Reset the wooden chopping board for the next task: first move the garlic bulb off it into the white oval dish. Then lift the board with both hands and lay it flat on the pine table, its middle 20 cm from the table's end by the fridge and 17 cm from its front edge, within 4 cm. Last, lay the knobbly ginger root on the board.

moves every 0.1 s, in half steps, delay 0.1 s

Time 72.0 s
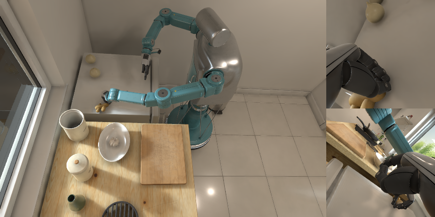C557 R501781491493588454487453413000t532578595i529610622m505540564e533743600 L443807449499600500573501431000t515462625i521448625m504447625e528745419

L509462506t500518500i500481501m500486500
L506462502500492500500t500519499i500479499m500484500
L500472496500482500500t500519499i500479499m500481500
L495484491500476500500t500519500i500480499m500478500
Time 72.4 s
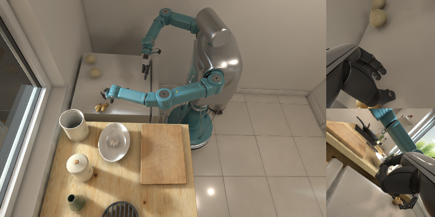C557 R501781491493588454487453413000t532578595i529610622m505540564e533743600 L444801450499600500573501432035t515480625i521428626m504431625e529741414

L493492491500472500500t500516501i500482500m500479500
L491492490500470500500t500513500m500484500
L490494487501470498500
L490494487500470500500
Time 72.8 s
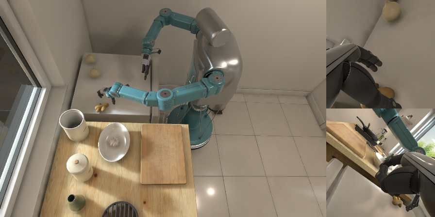C557 R501781491493588454487453413000t532578595i529610622m505540564e533743600 L443797448499600500586500449087t515504625i521401626m504403626e530737411

L490496487500468500500e499476502
L489494485500468500500e498476506
L488494487500470500500e499480508
L488494487500470500500
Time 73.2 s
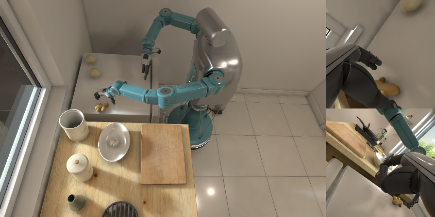C557 R501781491493588454487453413000t532578595i529610622m505540564e533743600 L441796445500600500594500467092t515507624i521400625m504400626e530733412

L490494487500468500500
L490494487500468500500
L490496487500470500500
L488494487500470500500
